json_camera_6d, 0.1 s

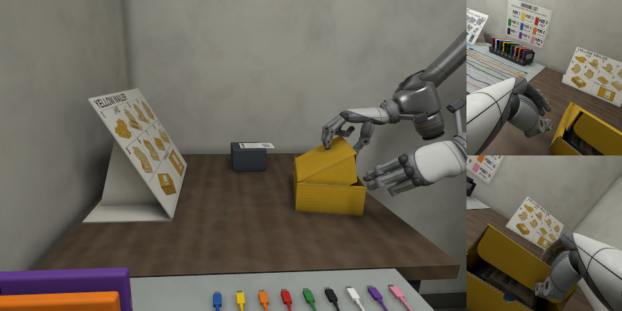R 279 -16 831, -45 84 30, -88 -47 3, 42, tips 14 21 134, 26 78 135, 7 79 134, -11 44 66. L 295 49 641, -50 43 75, 78 -15 60, 15, tips 16 -35 134, 26 -66 136, 7 -66 136, -11 -43 71. Base. Camera 315, 1 -97 -26
{"right": {"position": [0.279, -0.016, 0.831], "rotation": [-0.167, 0.248, -0.954, -0.880, -0.475, 0.030], "gripper": 0.042, "thumb": [0.014, 0.021, 0.134], "index": [0.026, 0.078, 0.135], "middle": [0.007, 0.079, 0.134], "ring": [-0.011, 0.044, 0.066]}, "left": {"position": [0.295, 0.049, 0.641], "rotation": [-0.376, -0.889, 0.263, 0.782, -0.152, 0.604], "gripper": 0.015, "thumb": [0.016, -0.035, 0.134], "index": [0.026, -0.066, 0.136], "middle": [0.007, -0.066, 0.136], "ring": [-0.011, -0.043, 0.071]}, "base": [0.000, 0.000, 0.000]}

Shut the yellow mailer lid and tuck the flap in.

{"right": {"position": [0.283, -0.003, 0.835], "rotation": [-0.168, 0.251, -0.953, -0.836, -0.549, 0.002], "gripper": 0.027, "thumb": [0.013, 0.027, 0.133], "index": [0.026, 0.076, 0.134], "middle": [0.007, 0.077, 0.134], "ring": [-0.011, 0.044, 0.066]}, "left": {"position": [0.295, 0.049, 0.642], "rotation": [-0.376, -0.888, 0.264, 0.782, -0.151, 0.605], "gripper": 0.015, "thumb": [0.016, -0.035, 0.134], "index": [0.026, -0.067, 0.136], "middle": [0.007, -0.067, 0.136], "ring": [-0.011, -0.043, 0.071]}, "base": [0.000, 0.000, 0.000]}
